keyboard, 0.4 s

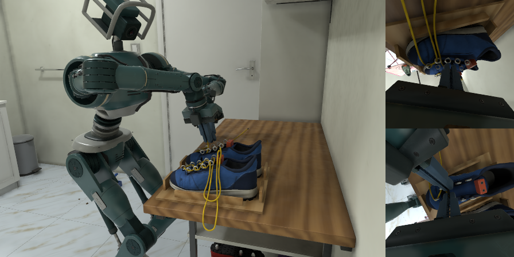R 43 309 982, 26 95 17, 87 -15 -47, 4. L 59 318 1011, 10 64 -77, 78 -53 -34, 4. Base. Camera 435, -1 27 96, 100 3 0

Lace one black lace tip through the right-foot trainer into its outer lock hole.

R> x4 L> z15
